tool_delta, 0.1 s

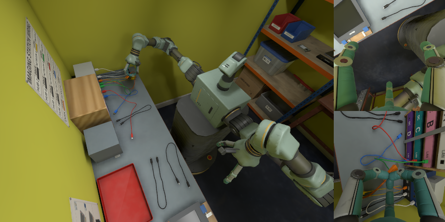R -204 758 799, -30 81 -51, -95 -30 9, 1, tips 0 -10 132, 6 3 130, -8 6 132. L 315 588 174, 0 100 0, -50 0 87, 142, tips 0 82 147, 71 -41 147, -71 -41 147. Base. Camera 1714, 7 82 56, 100 -9 0

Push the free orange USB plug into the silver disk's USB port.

R459551476487494520499t500504497i498499499m505496496 L500500500 B500500500
